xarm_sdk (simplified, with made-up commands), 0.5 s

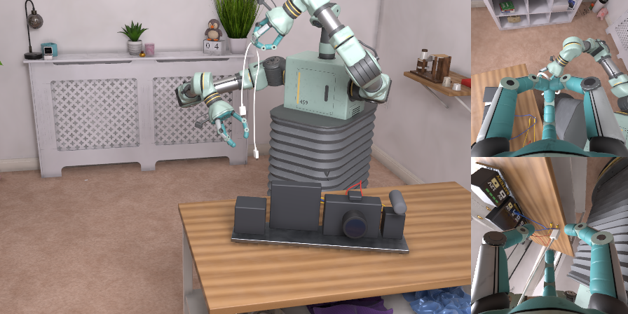R 460 -114 185, 6 67 -74, -99 -4 -12, 56, tips 0 -36 147, 31 18 146, -31 18 147. L 467 -44 531, 24 -67 -70, -50 -71 50, 0, tips 0 8 133, 6 -4 133, -7 -4 133. Base. Camera 1995 964 854, -76 -54 -36, -58 81 2
right.set_servo_cartesian([459.6, -113.6, 185.0, -170.8, 41.3, -81.5])
right.set_gripper_position(333)
right.move_thumb(0.0, -35.8, 146.7)
right.move_index(31.1, 17.9, 146.2)
right.move_middle(-31.0, 18.2, 146.9)
left.set_servo_cartesian([467.3, -43.9, 530.7, 144.5, -30.0, -15.4])
left.set_gripper_position(0)
left.move_thumb(0.0, 7.6, 133.1)
left.move_index(6.1, -4.0, 132.9)
left.move_middle(-6.5, -3.9, 133.2)
base.move(0.0, 0.0, 0.0)

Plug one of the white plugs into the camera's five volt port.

right.set_servo_cartesian([459.8, -113.7, 184.9, -170.8, 41.3, -81.5])
right.set_gripper_position(334)
right.move_thumb(0.0, -36.5, 146.5)
right.move_index(31.1, 18.0, 146.1)
right.move_middle(-30.9, 18.2, 146.9)
left.set_servo_cartesian([467.2, -43.9, 530.8, 144.5, -30.0, -15.3])
left.set_gripper_position(73)
left.move_thumb(0.0, -8.5, 119.5)
left.move_index(-14.3, 8.8, 111.5)
left.move_middle(15.2, 8.2, 111.2)
base.move(0.0, -0.1, 0.0)
